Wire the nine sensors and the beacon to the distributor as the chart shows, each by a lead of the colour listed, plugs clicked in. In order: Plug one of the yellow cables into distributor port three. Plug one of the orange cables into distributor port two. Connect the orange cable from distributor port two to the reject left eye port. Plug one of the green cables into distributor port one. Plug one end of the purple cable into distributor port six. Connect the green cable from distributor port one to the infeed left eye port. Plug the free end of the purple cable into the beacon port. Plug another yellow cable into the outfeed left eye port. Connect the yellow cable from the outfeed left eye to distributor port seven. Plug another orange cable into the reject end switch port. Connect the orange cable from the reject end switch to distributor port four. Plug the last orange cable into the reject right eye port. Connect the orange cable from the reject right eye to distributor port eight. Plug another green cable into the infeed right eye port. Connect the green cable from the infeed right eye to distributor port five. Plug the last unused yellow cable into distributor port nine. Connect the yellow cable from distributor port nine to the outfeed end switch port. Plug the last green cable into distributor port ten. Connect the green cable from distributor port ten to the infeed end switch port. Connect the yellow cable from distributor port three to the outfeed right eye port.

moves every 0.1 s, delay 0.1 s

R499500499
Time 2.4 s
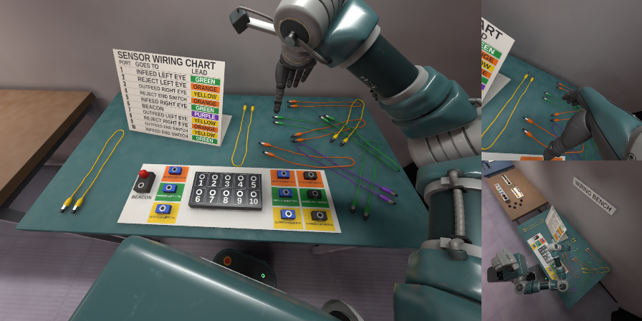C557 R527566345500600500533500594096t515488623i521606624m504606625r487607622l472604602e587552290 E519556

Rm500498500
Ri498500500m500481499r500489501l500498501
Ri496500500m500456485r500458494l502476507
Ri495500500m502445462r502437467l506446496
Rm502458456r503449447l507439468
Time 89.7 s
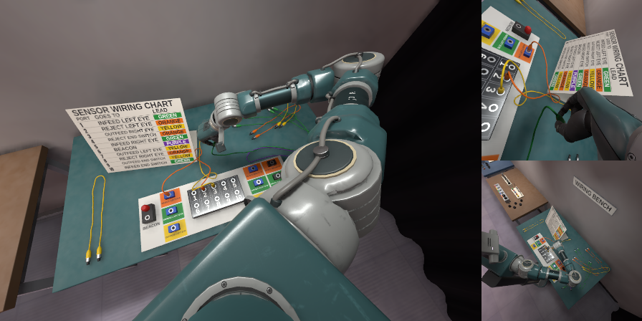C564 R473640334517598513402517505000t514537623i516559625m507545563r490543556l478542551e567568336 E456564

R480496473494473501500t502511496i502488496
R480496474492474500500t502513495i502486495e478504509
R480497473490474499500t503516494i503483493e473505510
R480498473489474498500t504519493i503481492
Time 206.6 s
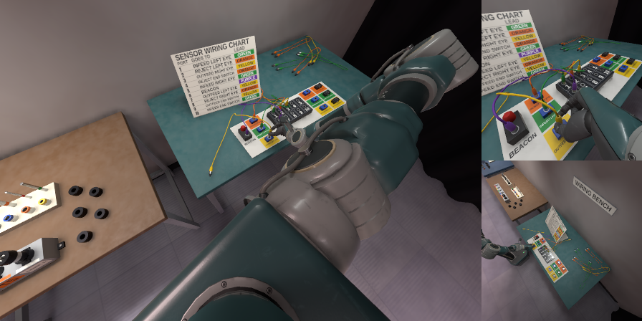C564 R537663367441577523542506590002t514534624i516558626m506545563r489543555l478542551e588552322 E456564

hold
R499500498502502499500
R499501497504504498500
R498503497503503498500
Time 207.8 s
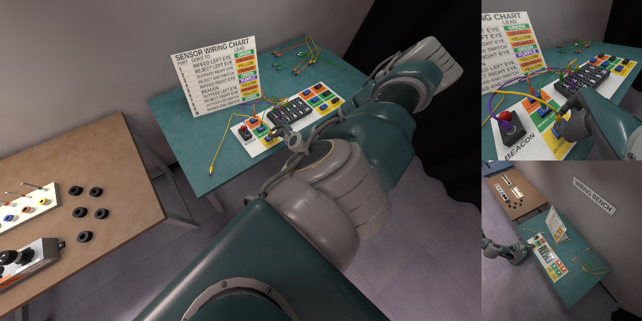C564 R537665367444578528546501589002t515534624i517558626m506545563r489543555l478542551e587556324 E456564

R499501499t501515495i502484494
R499502499t501518494i503481493
Rt502520492i504479491
Rt502523491i504477490
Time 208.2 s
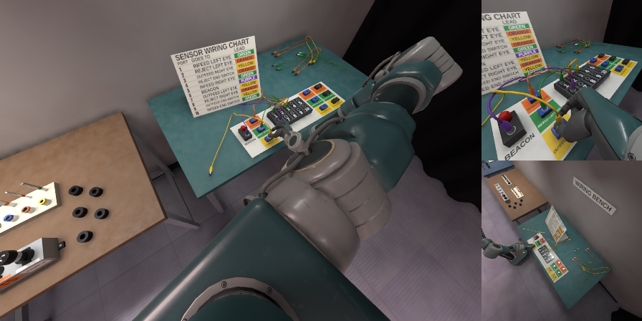C564 R537665367444578528546501589002t514534624i516558626m506545563r489543555l478542551e587556324 E456564

Rt503525489i505474488
Rt503526489
R500500499i503473487
hold
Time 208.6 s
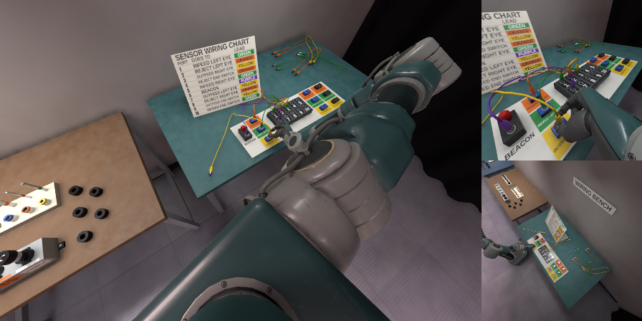C564 R537666367444578528546501589001t514535624i516558626m506545563r489543555l478542551e586556324 E456564

Rt504530487i506471486
R500501498t504532485i506469484
R501501498i507468483
R501502498
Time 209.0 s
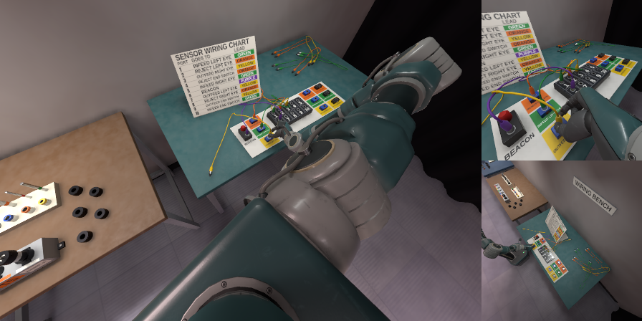C564 R537666367444578528546501589001t514535624i516558626m506545563r489543555l478542551e587556324 E456564

R500504498i506468483
R499506498
R500507498
R500508498
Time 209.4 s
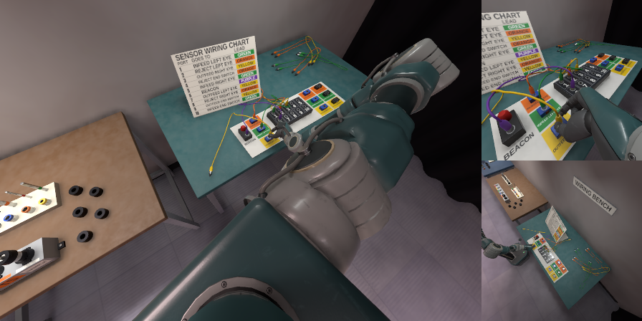C564 R538666367443577528546501589001t514535624i516558626m506545563r489543555l478542551e586557324 E456564

R500509497
R499508498
R499507497
hold
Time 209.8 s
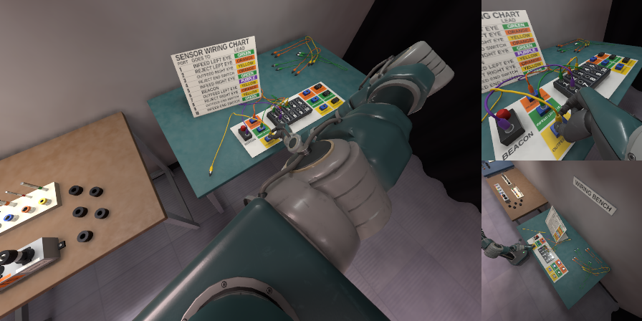C564 R538668367443577529546501589001t515535624i517558626m506545563r489543555l478542551e586558325 E456564

R499507498
hold
Rt504531485i506467482
hold
R499504498
R499501498
R499499498
